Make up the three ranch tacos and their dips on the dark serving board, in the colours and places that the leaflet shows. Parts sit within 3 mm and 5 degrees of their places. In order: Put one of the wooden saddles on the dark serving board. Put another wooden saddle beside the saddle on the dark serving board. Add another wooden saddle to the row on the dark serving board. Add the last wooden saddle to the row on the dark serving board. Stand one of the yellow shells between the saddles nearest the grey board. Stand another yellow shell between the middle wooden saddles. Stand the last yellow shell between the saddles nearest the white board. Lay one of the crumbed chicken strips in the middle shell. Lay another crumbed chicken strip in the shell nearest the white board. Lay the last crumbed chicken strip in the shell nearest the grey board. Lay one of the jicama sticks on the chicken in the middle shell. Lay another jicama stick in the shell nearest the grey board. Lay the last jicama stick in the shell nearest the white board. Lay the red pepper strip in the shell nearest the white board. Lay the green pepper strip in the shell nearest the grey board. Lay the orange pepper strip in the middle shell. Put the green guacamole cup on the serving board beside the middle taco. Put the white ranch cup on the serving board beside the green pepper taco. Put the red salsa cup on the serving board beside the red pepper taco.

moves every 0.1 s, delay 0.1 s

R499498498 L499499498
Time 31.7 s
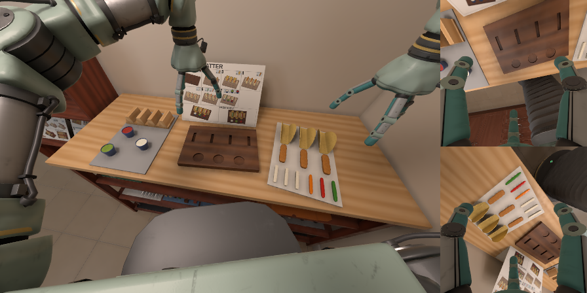C550 R597564325500600500401500490142t500418647i571541647m429541647e628503261 L480567358500600500599500511142t500582647i571459647m429459647e428522311 E494550

B501502500
B503508500
L498499499 B507517500
R495498500 B510526501
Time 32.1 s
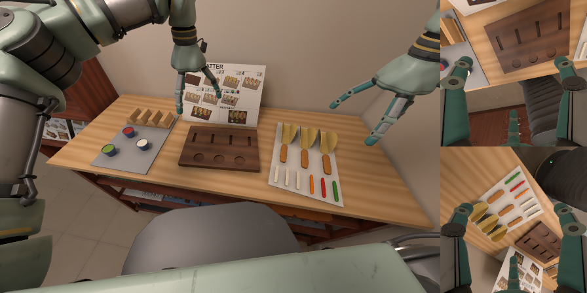C550 R596565325499600500401499490142t500418647i571541647m429541647e627503261 L479567358499600500599501511142t500582647i571459647m429459647e427522312 E494550

B513533501
B516540502
B519547502
B521553501
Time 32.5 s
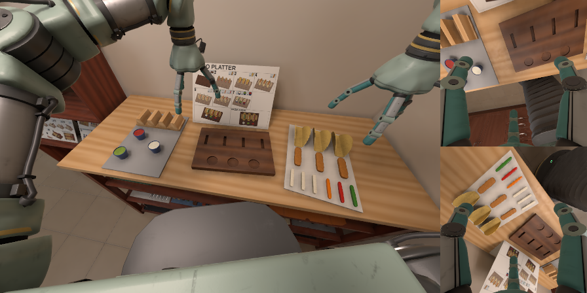C550 R596564325500600500401500490142t500418647i571541647m429541647e629502261 L479568358500600500599500511142t500582647i571459647m429459647e429522311 E494550

B522557501
B523560502
B525563502
B526564502
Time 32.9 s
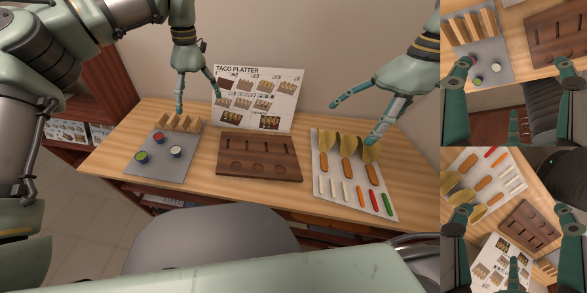C550 R596564325500600500401500490142t500418647i571541647m429541647e631503260 L479567358500600500599500511142t500582647i571459647m429459647e431522311 E494550

B525565502
B525564502
B524562502
B523558502
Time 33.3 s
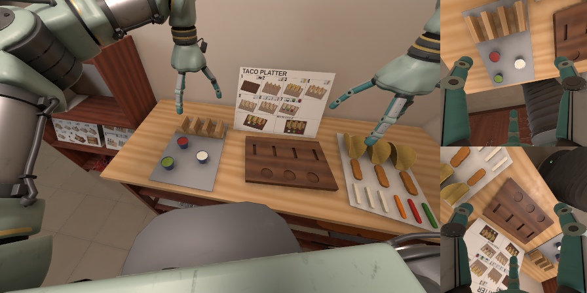C550 R597564325500600500401500490142t500418647i571541647m429541647e632503260 L480568358500600500599500511142t500582647i571459647m429459647e432522310 E494550

B521554502
B519549502
B517543501
B515536501
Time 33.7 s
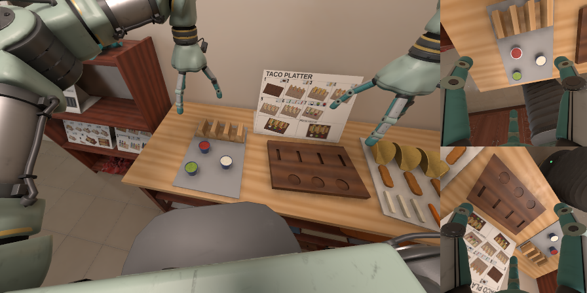C550 R597564325500600500401500490142t500418647i571541647m429541647e631503260 L480567358500600500599500511142t500582647i571459647m429459647e431522311 E494550

B511529501
B508520501
B505512500
hold
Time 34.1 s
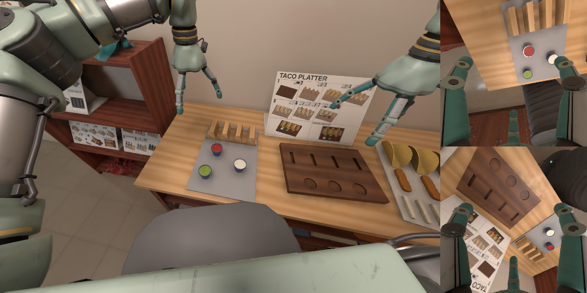C550 R597564324500600500401500490142t500418647i571541647m429541647e630503260 L480567358500600500599500511142t500582647i571459647m429459647e430522311 E494550

hold
hold
hold
hold
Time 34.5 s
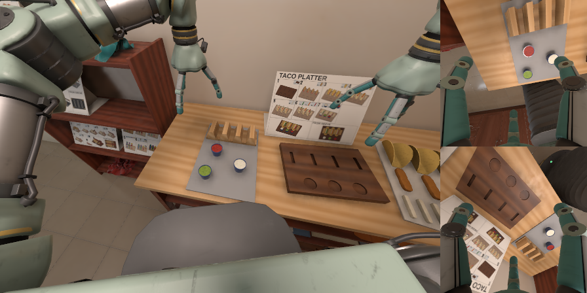C550 R597565325500600500401500490142t500418647i571541647m429541647e627503261 L480567358500600500599500511142t500582647i571459647m429459647e427522312 E494550

hold
hold
hold
hold
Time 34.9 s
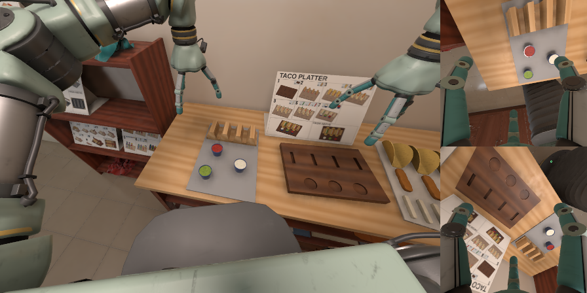C550 R597564325500600500401500490142t500418647i571541647m429541647e628503261 L480568358500600500599500511142t500582647i571459647m429459647e428522311 E494550

hold
hold
hold
E496500
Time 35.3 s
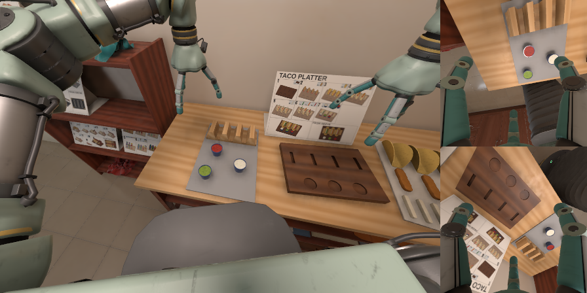C550 R597564325500600500401500490142t500418647i571541647m429541647e628503261 L480567358500600500599500511142t500582647i571459647m429459647e428522312 E494550

E477501
E448501
E424502
E418502
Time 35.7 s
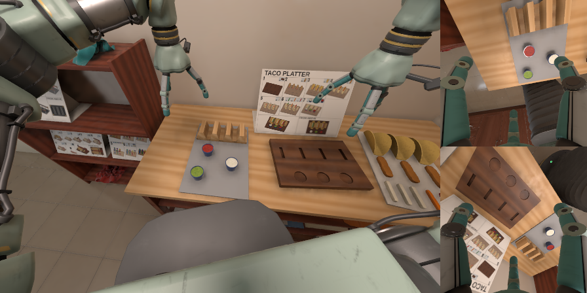C550 R584564336500600500403500477142t500418647i571541647m429541647e623503277 L464567354500600500597500523142t500582647i571459647m429459647e418522302 E487550

E435501
hold
hold
hold
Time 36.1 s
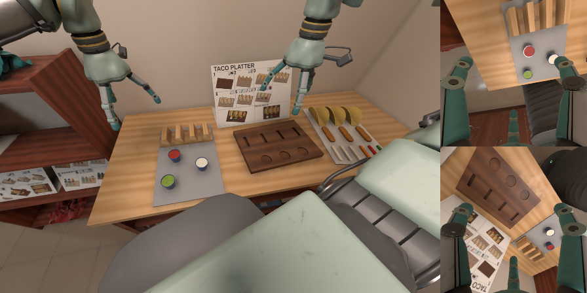C551 R553564354500600500412500453142t500418647i571541647m429541647e606503307 L433567340500600500588500548142t500582647i571459647m429459647e402522278 E472550

hold
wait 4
R501499498
R504499497500501501500
R507500497500502501500
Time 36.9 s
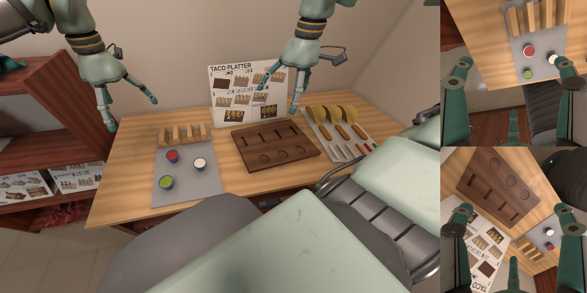C551 R552564354500600500412500452142t500418647i571541647m429541647e606503308 L431567339500600500587500549142t500582647i571459647m429459647e402522277 E471550

R510500496500502502500
R512501496500503502500
R514502495500503503500
R516504494499504503500
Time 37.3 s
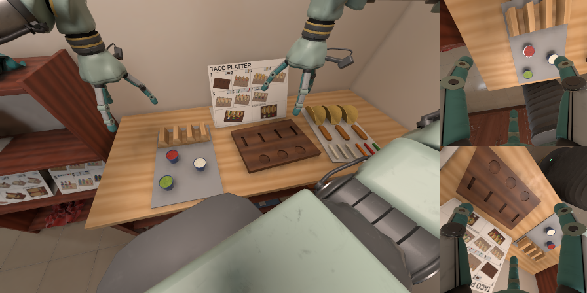C551 R556565354497600500411497455142t500418647i571541647m429541647e609506306 L431567339500600500587500549142t500582647i571459647m429459647e402522277 E471550

R517506493499504504500
R517508492498504505500
R516510491498503505500e517520492
R514513490498503506500
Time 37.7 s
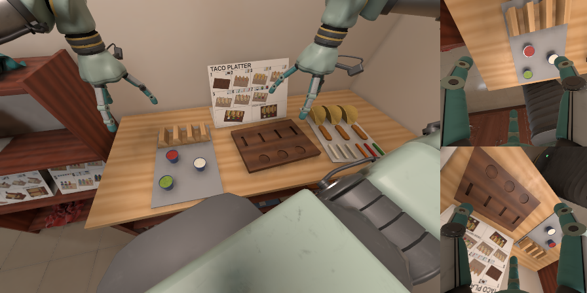C551 R562568352491600498409491459142t500418647i571541647m429541647e616512303 L431567340500600500587500549142t500582647i571459647m429459647e402522277 E471550

R511515490497502506500
R507517490497501507500
R504519490496500507500e513534500
R499520491496499508500e511539504
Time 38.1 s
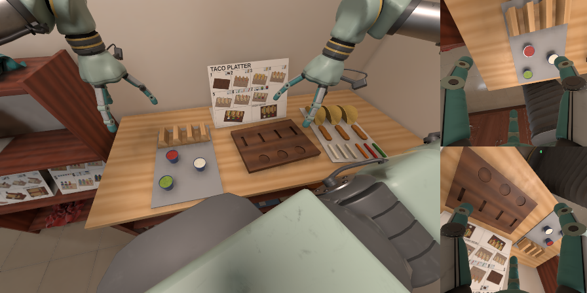C551 R566574349482598495409482462142t500418647i571541647m429541647e623522299 L431567340500600500587500549142t500582647i571459647m429459647e402522277 E471550

R493521491496497508500e507540508
R488520491497496507500e504539510
R483520491497494507500e500540514
R477518492497492507500e496540519
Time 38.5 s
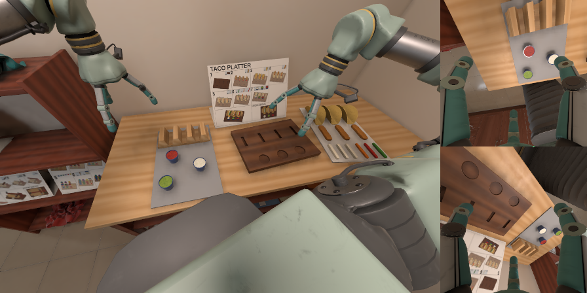C551 R563582346473596490413471460142t500418647i571541647m429541647e626536301 L431567340500600500587500549142t500582647i571459647m429459647e401522277 E471550

R472516493497490506500e491539524
R469513494498489505500e486536527
R466510494499488504500e482531529 Le502500501
R464506494500487503500e480527531
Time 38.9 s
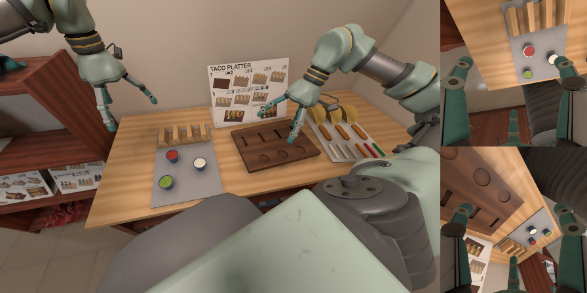C551 R552588344467593483421463451142t500418647i571541647m429541647e624549308 L431567340500600500587500549142t500582647i571459647m429459647e402522277 E471550

R461503494501486502500e475520534
R460500494502485501500e471514535
R463497494504485499500e469506534
R465494494505485498500e469500532
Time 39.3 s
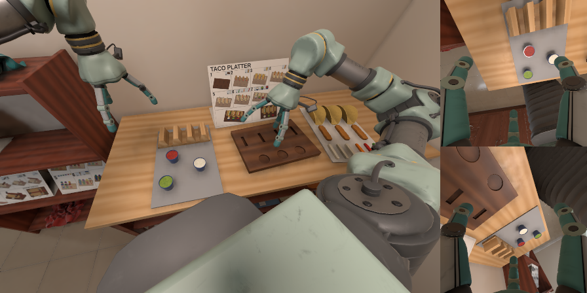C551 R539590342469592478432462437142t500418647i571541647m429541647e616557319 L431567339500600500587500549142t500582647i571459647m429459647e402521276 E471550

R467492493505485497500e469494530
R470489494506486496500e469490528
R473488494507487495500e469486525 Le502500502
R475488494508488495500e470483521
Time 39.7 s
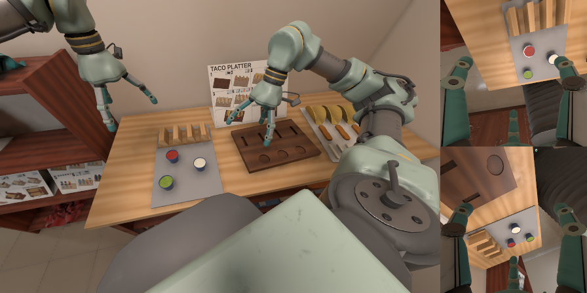C551 R527587340477595479444470423142t500418647i571541647m429541647e605555330 L431567339500600500587500549142t500582647i571459647m429459647e402521276 E471550

R478488494508489494500e472481519
R481487495508490494500e474479516
R484487496507491494500e476477513
R487487497507492494500e477479511
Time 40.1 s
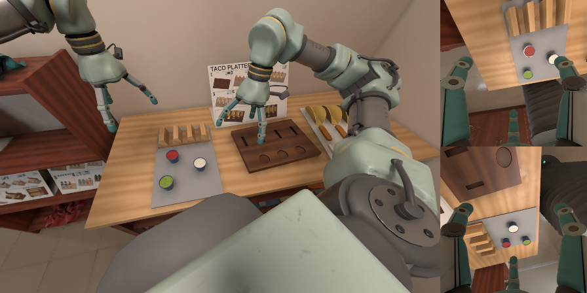C551 R520583339487598487454482413142t500418647i571541647m429541647e595548337 L432567339500600500587500549142t500582647i571459647m429459647e402521276 E471550

R489488497507493494500e479480509
R491490497507494494500e482481507
R493490497506495495500e486480504
R495491498505496496500
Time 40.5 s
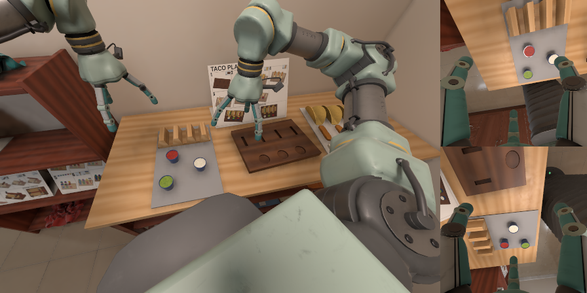C551 R517579339496600494461493408142t500418647i571541647m429541647e587540340 L432567339500600500587500549142t500582647i571459647m429459647e402521276 E471550

R496493498504497497500
R497494498503498497500
R498496498502499498500
hold
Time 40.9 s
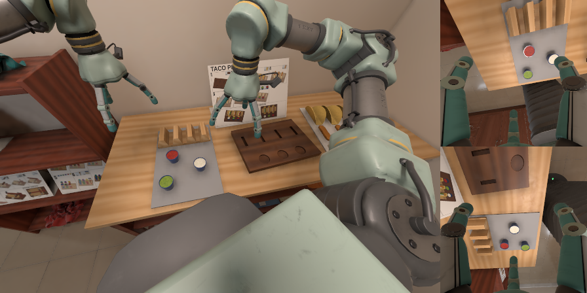C551 R515577339500600499464499407142t500418647i571541647m429541647e584535341 L432567339500600500587500549142t500582647i571459647m429459647e402521276 E471550

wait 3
R499498498
R499497497
hold
hold
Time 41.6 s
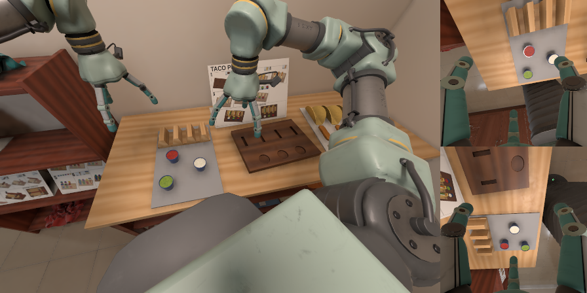C551 R515577339500600500464500407142t500418647i571541647m429541647e583535341 L432567339500600500587500549142t500582647i571459647m429459647e402521276 E471550

hold
R498499498t500505500i496498500m504498500 L499499497
R491499501500500501500t500512500i490494500m510494500 L496499491
R480499505500500502500t500511500i490494500m510494500 L492499482
R464499510500499504500t500509499i491495499m509495499 L485499467
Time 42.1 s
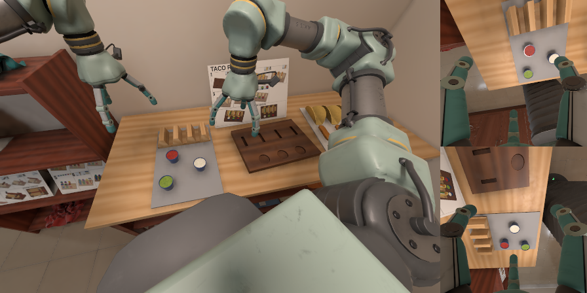C551 R513577339499600499464499407131t500427647i564537647m436537647e582535341 L431567338500600500587500549142t500582647i571459647m429459647e401521276 E471550

R450499515500499505500t500506500i492496500m508496500 L478500455
R441501518500499507500t500505500i496498500m504498500 L474502446
R438502519499499507500t500501500i499499500m501499500 L473504444
R439504519499499507500t500505502i487492501m513492501 L474505443
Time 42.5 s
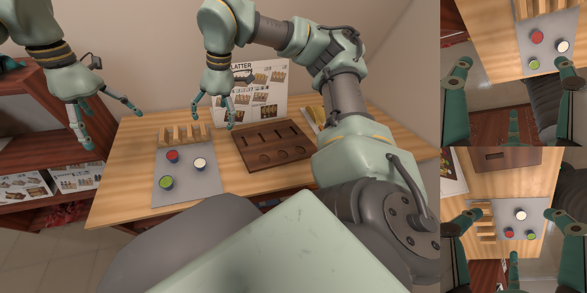C551 R495577345493600499465496406114t500435647i556532647m444532647e570535346 L423568322500600500587500549142t500582647i571459647m429459647e389522265 E471550

R439505520499499507500t500499500i498499500m502499500 L474507444
R440507520500500508500t500503500i496498500m504498500 L474510444
R440508520500500508500t500501499i505503499m495503499 L475514445
R440511520500499508500 L476518446
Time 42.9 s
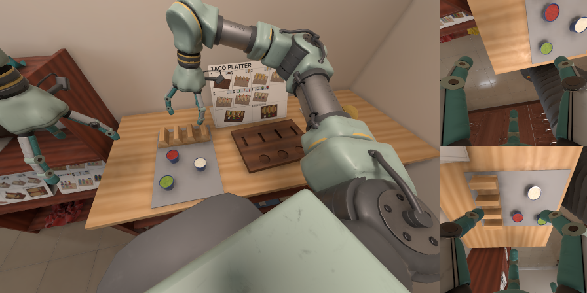C551 R473580353484599497467491406104t500437647i551529647m449529647e552538349 L414571302500600501587500549142t500582647i571459647m429459647e375525247 E471550

R440513520500499507500 L476523448
R441517520500499507500 L478530452
R443522519500499507500 L481537458
R446528519499499508500 L486542467
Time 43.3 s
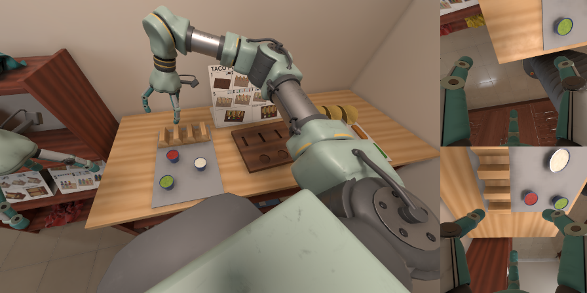C551 R450585360477597495469488406109t500438647i554531647m446531647e534542349 L405581284500600500587500549142t500582647i571459647m429459647e366532229 E471550

R451534518499499508500 L491543477
R458542516499500508500 L496535487
R466547513500500507500 L499524495
R478548509500500506500 L501511499
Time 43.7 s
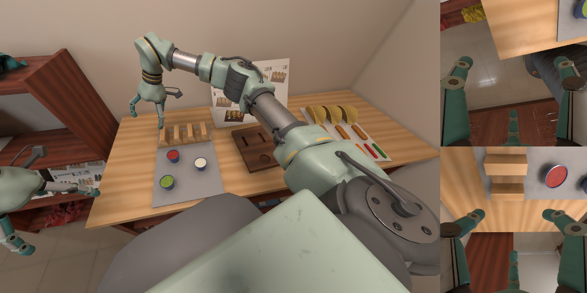C550 R434596366469595493471483406109t500438647i554531647m446531647e518551346 L402595276500600500587500549142t500582647i571459647m429459647e363542218 E471550

R488543505501500505500
R497532502 L502499499
R500520500
R502508499500500501500
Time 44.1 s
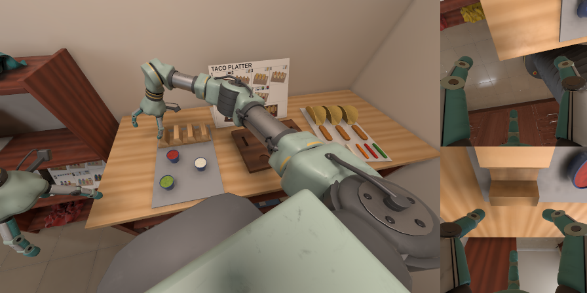C551 R427614368464593493472482406109t500438647i554531647m446531647e513562343 L402598276500600500587500549142t500582647i571459647m429459647e362543218 E471550

R502503499
hold
hold
hold
R502500499t500497500i502501500m498501500
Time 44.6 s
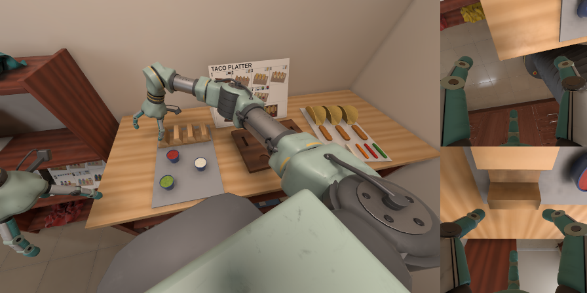C551 R427615369463593493472481406109t500438647i554531647m446531647e513564343 L402598276500600500587500549142t500582647i571459647m429459647e362543218 E471550

R503506499
R503511499i502501500m498501500
R503509499
R502506499
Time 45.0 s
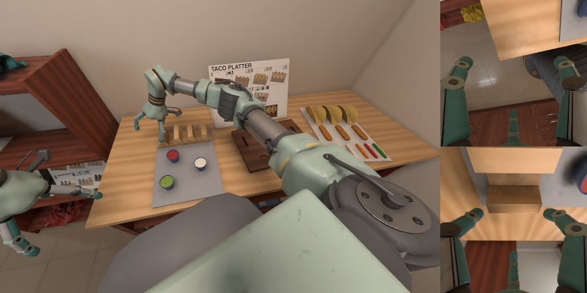C551 R427618369463593492472481406113t500435647i556532647m444532647e513565343 L402598276500600500587500549142t500582647i571459647m429459647e362543218 E471550

R502508499
R502512499
R502513499
R502510499t500507500i496497500m504497500
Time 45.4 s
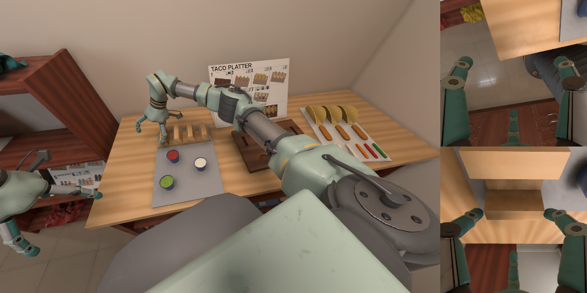C551 R427622369463593493472481406114t500435647i556532647m444532647e513567343 L402598276500600500587500549142t500582647i571459647m429459647e362543218 E471550

Rt500514500i490494500m510494500
Ri490494500m510494500
Rt500498500i500501500m510494500
Ri497497500m501500500
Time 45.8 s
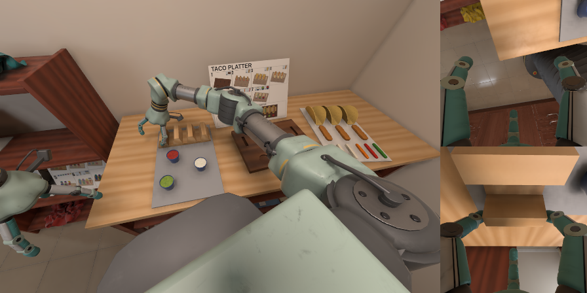C551 R427624369463593493472481406098t500443647i551531646m453527647e513569342 L402598276500600500587500549142t500582647i571459647m429459647e362543218 E471550

R502498499500501500500t500501500i493494500m503499500
hold
Rt500508500i491494500m506497500
Rt500508500i490493500m505497500
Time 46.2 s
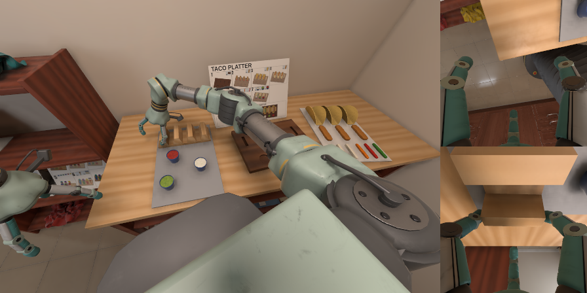C551 R427624369463593493472481406096t500440647i549530646m456525647e513569342 L402598276500600500587500549142t500582647i571459647m429459647e362543218 E471550

hold
hold
hold
R501497499
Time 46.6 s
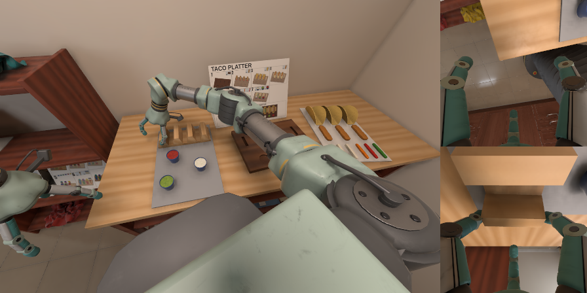C551 R427624369463593493472482406092t500441647i548530646m461523647e513569342 L402598276500600500587500549142t500582647i571459647m429459647e362543218 E471550

R501492499
R501486499
R502479499
R506473499
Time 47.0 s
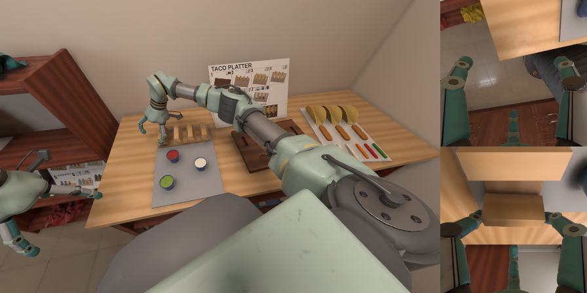C551 R427622369463593493472481406092t500441647i547531647m461523647e513568343 L402598276500600500587500549142t500582647i571459647m429459647e362543218 E471550

R516463499500499500500
R530457498
R546463497500498500500
R559476497
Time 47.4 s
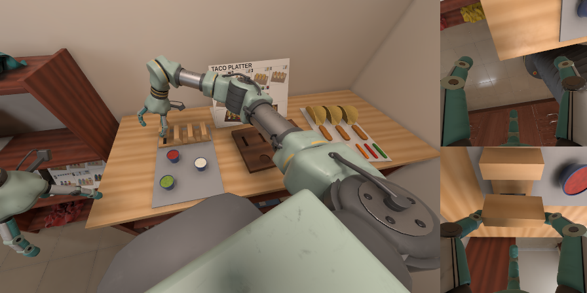C551 R434609368463593493472482406092t500441647i547531647m461523647e519561346 L402598276500600500587500549142t500582647i571459647m429459647e363543218 E471550

R566488497499498500500
R569495497
R569498496499498500500
R569499496
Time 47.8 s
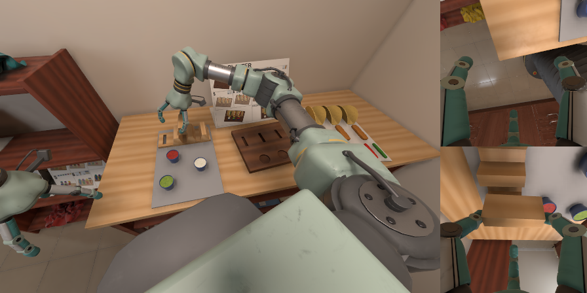C551 R457604368463593492474481405092t500441647i547531647m461523647e542560350 L402598276500600500587500549142t500582647i571459647m429459647e362543218 E471550

R568499496500498499500
R568499496499498499500
R568499496499498499500
R568499496499498500500
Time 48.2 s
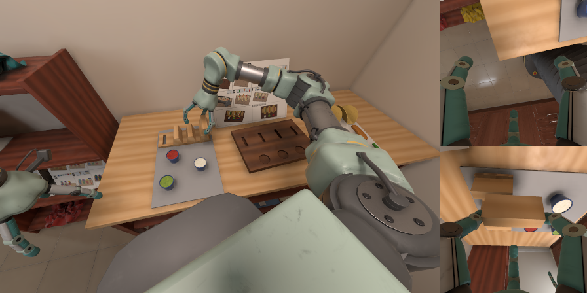C551 R482605366464593491476481405091t500441647i547531647m461523647e566560348 L401598276500600500587500549142t500582647i571459647m429459647e362544218 E471550

R568499496500498500500
R567499496500498500500 L501499499
R567499496
R564501496500498499500
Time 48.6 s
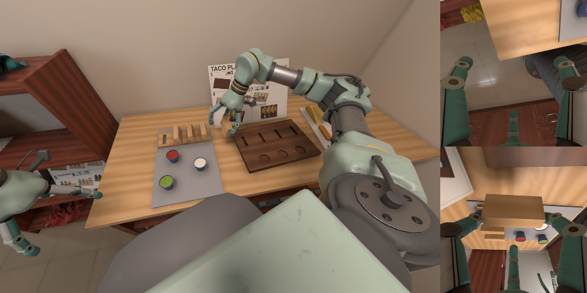C551 R506605365463593490478481404091t500441647i547531647m461523647e588560341 L401598276500600500587500549142t500582647i571459647m429459647e362544218 E471550

R553511497
R537520497
R520525498
R508523499
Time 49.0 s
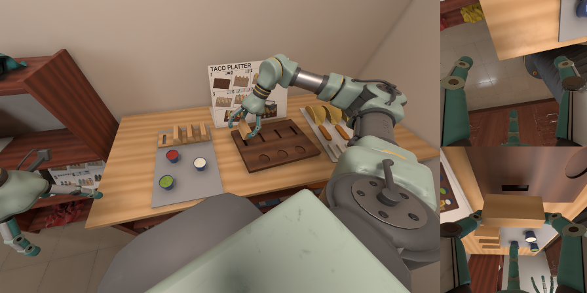C550 R524610365464593490480481404091t500441647i547531647m461523647e603559332 L401598276500600500587500549142t500582647i571459647m429459647e361544218 E471550

R501519499
R499514499500500500500
R500508498
hold
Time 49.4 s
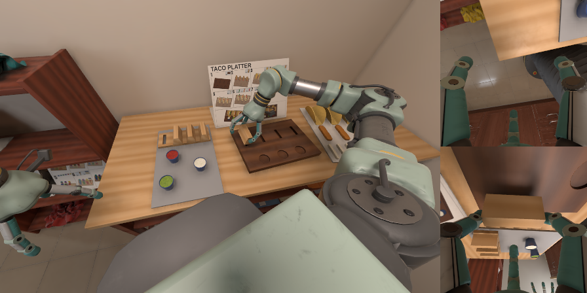C551 R525617365464593489480481404091t500441647i547531647m461523647e604561330 L401598276500600500587500549142t500582647i571459647m429459647e362544218 E471550

hold
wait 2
R499500499500499500500
R498503498500498500500t500506500i494493500m499500500
R498507497501496500500i495493500
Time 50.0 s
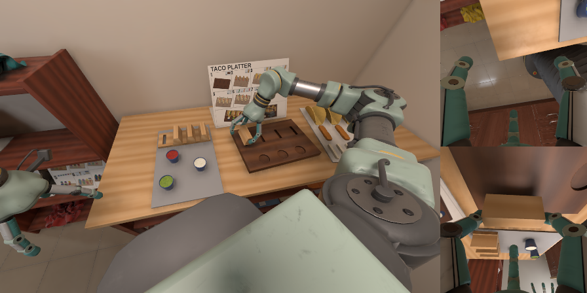C551 R525618365464593489480481404091t500441647i547531647m461523647e604562330 L401598276500600500587500549142t500582647i571459647m429459647e362544218 E471550

R499510497
R499511497501497500500t500505500m499501500
R500510498i495494500
R500508499m499501500
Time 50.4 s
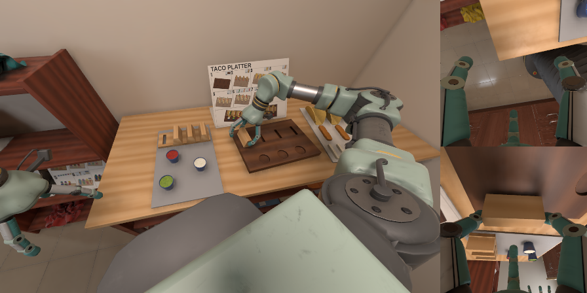C551 R525621364465593489484482403092t500441647i547531647m460523647e604563330 L401598276500600500587500549142t500582647i571459647m429459647e362544218 E471550

R500504499i496494500m499501500
R500501499
hold
hold
Rt500503500i497495500
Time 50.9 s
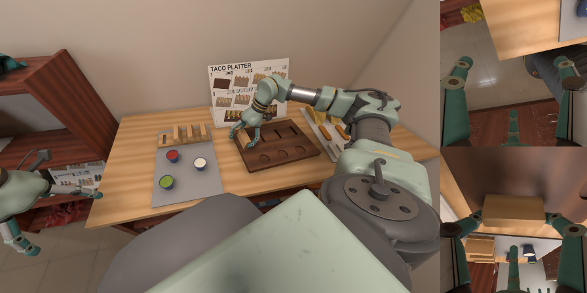C550 R525624364465593489485482403093t500441647i547531646m459524647e603564331 L401598276500600500587500549142t500582647i571459647m429459647e362544218 E471550

Rt500501500i499499500
R500499499t500499500i501500500
R500498499t500498500i502501500m498501500
R500497499t500496500i503501500m496502500
R500496499t500495500i504502500m494503500
R500493498t500494500i509502500m486508500
R500487498t500498500i506500500
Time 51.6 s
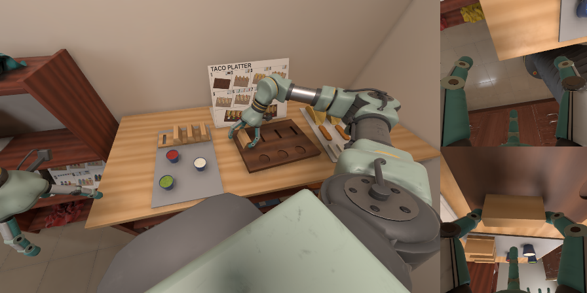C551 R525623364465593488485482403103t500436647i551534646m455526647e603564331 L401598276500600500587500549142t500582647i571459647m429459647e362544218 E471550

R500478499t500502500i501498500m494504500
R498462499500501500500
R495447499t500503500i498498500
R489439500500502499500
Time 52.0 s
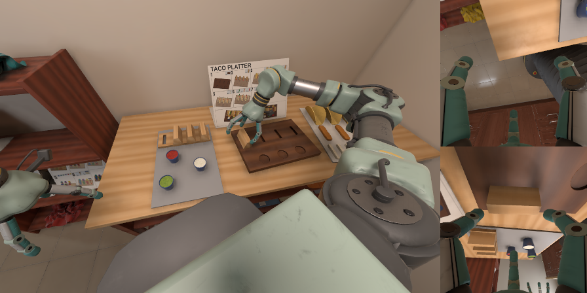C551 R524614364465593489484482403111t500436647i554532646m446532647e603562331 L401598276500600500587500549142t500582647i571459647m429459647e362544218 E471550

R479440501500502500500i500499500
R463454502500502500500
R449470504500502500500
R439485505500502500500
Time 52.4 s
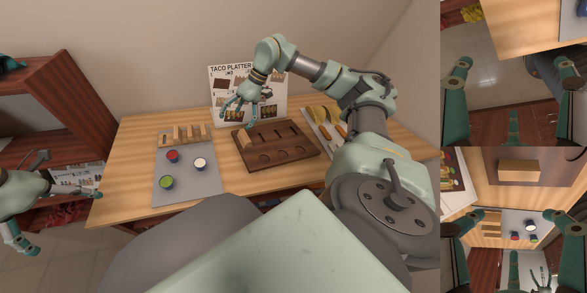C550 R515595365464593490481482403109t500438647i554531646m446532647e597556336 L401598276500600500587500549142t500582647i571459647m429459647e362544218 E471550

R435494505500502500500
R433498505500502500500
R433499505500503500500
R434499505
